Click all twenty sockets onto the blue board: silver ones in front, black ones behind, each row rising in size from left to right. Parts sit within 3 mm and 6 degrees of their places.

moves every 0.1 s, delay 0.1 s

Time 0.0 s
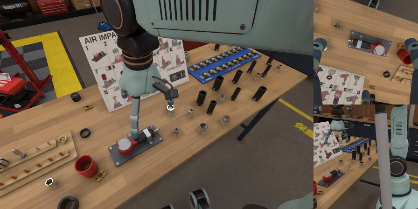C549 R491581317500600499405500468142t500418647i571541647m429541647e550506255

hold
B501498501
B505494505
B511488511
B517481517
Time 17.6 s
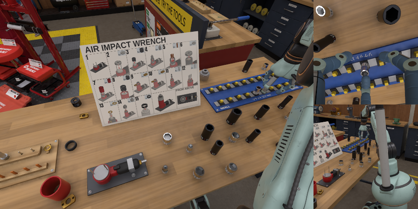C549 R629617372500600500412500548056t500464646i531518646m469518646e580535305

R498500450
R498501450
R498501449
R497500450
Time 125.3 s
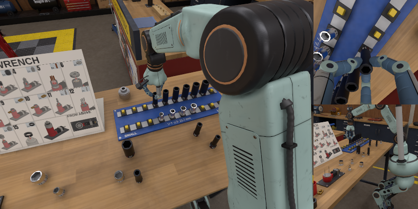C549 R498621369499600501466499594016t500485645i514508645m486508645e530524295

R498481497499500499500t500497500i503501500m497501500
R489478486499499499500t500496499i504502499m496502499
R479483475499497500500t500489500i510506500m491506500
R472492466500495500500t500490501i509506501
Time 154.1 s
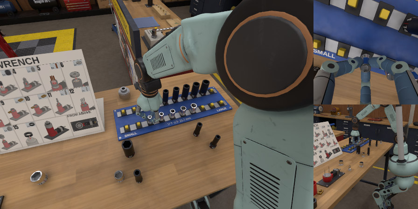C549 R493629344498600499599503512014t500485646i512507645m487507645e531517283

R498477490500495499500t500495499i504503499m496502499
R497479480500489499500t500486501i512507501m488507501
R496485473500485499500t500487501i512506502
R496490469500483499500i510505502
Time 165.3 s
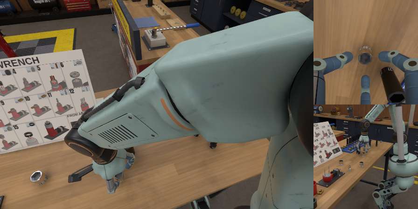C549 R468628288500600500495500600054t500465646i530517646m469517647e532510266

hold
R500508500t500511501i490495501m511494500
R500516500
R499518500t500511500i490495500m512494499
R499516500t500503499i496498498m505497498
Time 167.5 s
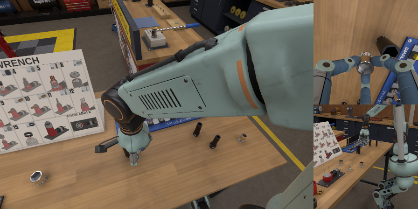C549 R485618304498600499497500600023t500480645i516510644m483509645e545507260

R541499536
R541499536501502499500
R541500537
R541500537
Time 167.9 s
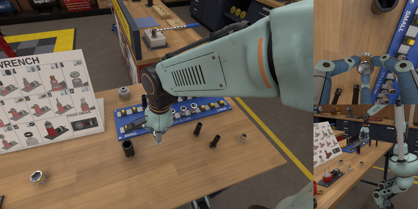C549 R503617319497600500499500600023t500480645i516510644m483509645e546507259

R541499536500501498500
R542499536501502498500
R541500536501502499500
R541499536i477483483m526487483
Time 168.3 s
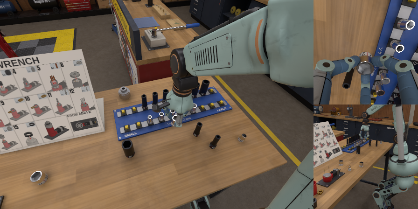C549 R521617335498600500501500600023t500480645i516510644m483509645e544508264

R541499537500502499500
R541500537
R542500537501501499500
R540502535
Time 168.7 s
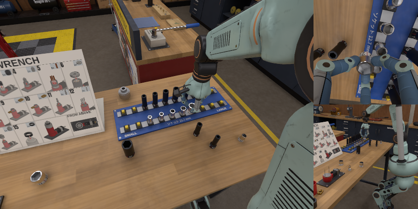C549 R538616350498600499503501600023t500480645i516510644m484509645e544511274

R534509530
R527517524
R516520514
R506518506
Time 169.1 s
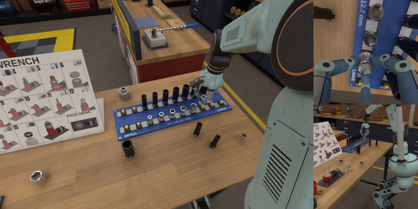C549 R553620363498600500504500600023t500480645i516510644m484509645e547516286

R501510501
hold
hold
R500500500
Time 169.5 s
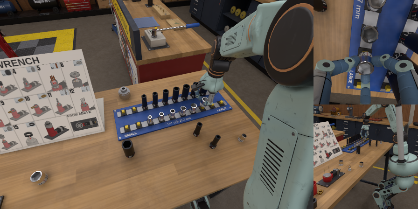C549 R555625365498600500504500600023t500480645i516510644m484509645e548518289

hold
R500502500499498499500
R499503499499496498500
R499504499499495498500
R499503499499495498500
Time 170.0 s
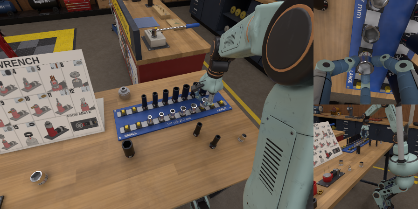C549 R555626364500600499501501600023t500480645i516510644m484509645e548518290

R500504500
R500505500500499500500
R500505500
R500505500
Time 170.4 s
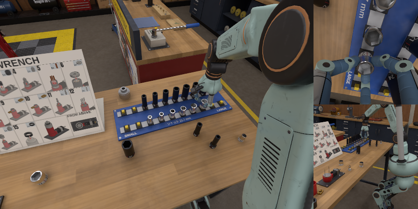C549 R554628364501600499496502600023t500480645i516510644m484509645e547519291

R500506500
R500507500
R500508500
R500509500
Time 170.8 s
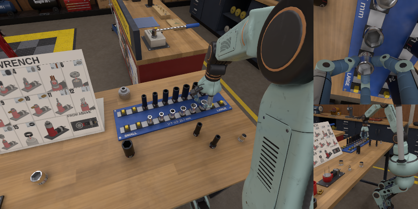C549 R555629364501600499496501600023t500480645i516510644m484509645e547519292

R500510500
R500511500
R500510500i476486485m526486483
R500513500
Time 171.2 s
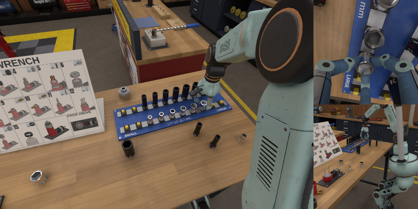C549 R555631365501600499496501600022t500480645i516510644m484509645e548520293

R500500500
hold
hold
hold
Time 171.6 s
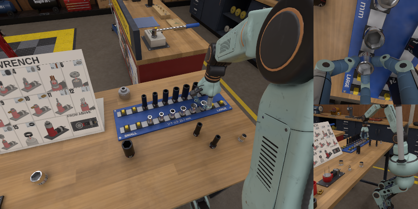C549 R554630364501600499496501600023t500480645i516510644m483509645e547520292

hold
hold
R500499500
R500498500
R500498500
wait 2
Rt500511495i487492493m514492492
R500496500t500501500i499500500m501500500
R500489500t500498500i502501500m498501500
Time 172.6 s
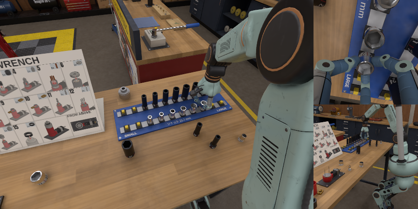C549 R554630364501600499496501600023t500480645i516510644m483509645e547520292

R500481499501499501500t500496500i503502500m497502500
R498479492501494501500t500494500i506503500m493504500
R495482486500488500500t500493501i507504501m493505501
R493487482500484500500m494504501
